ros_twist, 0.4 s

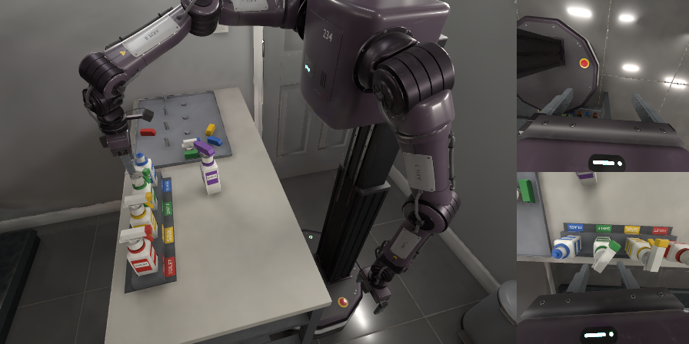R 639 -94 1082, 1 -1 -100, -10 100 -1, 52. L -59 281 568, -1 0 -100, 0 100 0, 110. Base. Camera 453 595 1625, -20 -70 -69, -96 28 0

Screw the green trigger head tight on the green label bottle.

right_twist: {linear: {x: 0.001, y: -0.001, z: 0.001}, angular: {x: -0.01, y: 0.03, z: 2.15}}
right_gripper: {position: 0.052}
left_twist: {linear: {x: 0.000, y: 0.000, z: 0.000}, angular: {x: 0.00, y: 0.00, z: 0.00}}
left_gripper: {position: 0.110}
cmd_vel: {linear: {x: 0.000, y: 0.000}, angular: {z: 0.000}}
